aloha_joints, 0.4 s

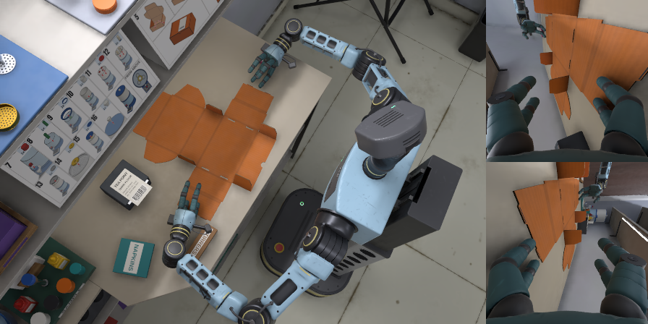R joints 27 50 -24 70 129 -80 -91, 519 -256 61, 17 95 -26, 4 26 97, 90, tips 19 -53 131, 19 53 131, -19 53 131, -19 -53 131. L joints 18 64 -28 91 133 -61 -85, 493 240 60, 27 -89 -38, -11 36 -93, 87, tips 19 51 132, 19 -53 131, -19 -53 131, -19 51 131. Torso joints 678. Base. Camera 225 529 1491, 12 -31 -94, -88 -48 5
[0.319, 1.118, -0.482, 1.586, 2.325, -1.056, -1.475, 0.78, 0.019, 0.051, 0.132, 0.019, -0.053, 0.131, -0.019, -0.053, 0.131, -0.019, 0.051, 0.131, 0.479, 0.872, -0.422, 1.226, 2.257, -1.393, -1.588, 0.80, 0.019, -0.053, 0.131, 0.019, 0.053, 0.131, -0.019, 0.053, 0.131, -0.019, -0.053, 0.131, 0.678, 0.000, 0.000, 0.000]

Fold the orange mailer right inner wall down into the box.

[0.319, 1.108, -0.485, 1.575, 2.324, -1.058, -1.486, 0.87, 0.019, 0.060, 0.130, 0.019, -0.053, 0.131, -0.019, -0.053, 0.131, -0.019, 0.062, 0.129, 0.472, 0.866, -0.424, 1.275, 2.245, -1.355, -1.556, 0.81, 0.019, -0.054, 0.131, 0.019, 0.053, 0.131, -0.019, 0.053, 0.131, -0.019, -0.054, 0.131, 0.677, 0.000, 0.000, 0.000]
